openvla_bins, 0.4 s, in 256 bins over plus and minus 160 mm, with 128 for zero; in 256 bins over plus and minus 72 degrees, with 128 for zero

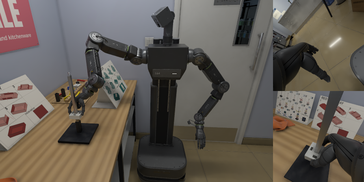R -323 120 880, -2 100 -8, -99 -1 10, 52, tips 12 7 104, 17 72 106, 3 72 106, -8 34 56, -18 33 50. L 481 411 1287, 2 92 40, 10 -40 91, 81, tips 13 10 103, 18 -89 104, 3 -90 105, -11 -90 102, -24 -88 86. Base. Camera 1386, -2 -92 -39

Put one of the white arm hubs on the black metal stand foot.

128 142 134 128 128 128 118 128 128 128 128 128 128 128 128 128 128 128 128 128 128 128 128 128 128 128 128 128 255 128 128 128 128 128 128 128 128 128 128 128 128 128 128 128 128 128 128
